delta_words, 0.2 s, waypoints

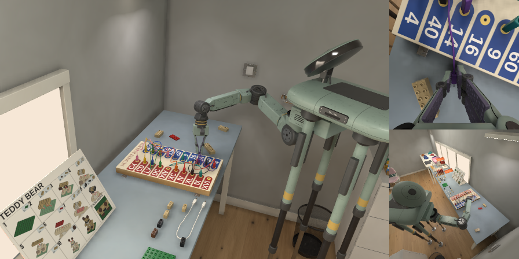R 96 932 1522, 2 98 -22, -100 0 -9, 11. Base. Camera 1749, 3 47 88, 100 -7 0

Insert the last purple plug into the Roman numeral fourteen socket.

R up 40 ccw 1 close 11 B500500500
